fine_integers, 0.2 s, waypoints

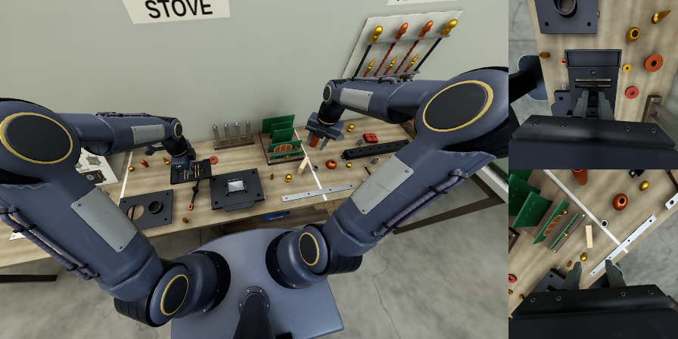R 425 -339 240, 0 0 -100, -67 -74 0, 44. L 452 167 173, 0 0 -100, 100 -9 0, 17. Base. Camera 41 -14 755, 52 -11 -85, -20 -98 0
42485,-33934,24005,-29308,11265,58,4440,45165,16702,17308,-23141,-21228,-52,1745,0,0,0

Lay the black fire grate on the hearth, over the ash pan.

42471,-33937,24001,-29301,11261,59,4440,43253,10854,17348,-23180,-21215,-14,0,-23,16,0
